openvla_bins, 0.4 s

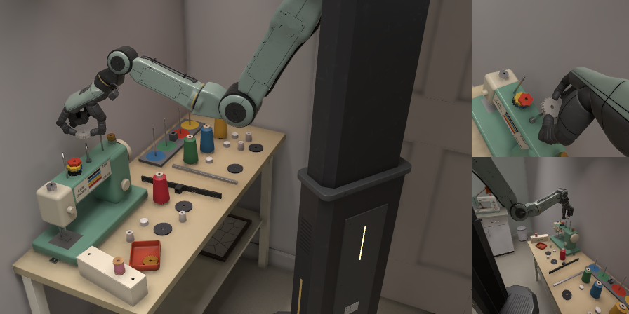R -439 -62 1577, -5 84 53, -100 -4 -3, 22, tips 21 28 128, 22 85 131, 8 54 76, -14 51 68. Base. Camera 1102, 0 -84 -54

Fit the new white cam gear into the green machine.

128 136 133 128 128 128 16 128 126 128 128 130 129 128 128 128 128 129 128 128 128 128
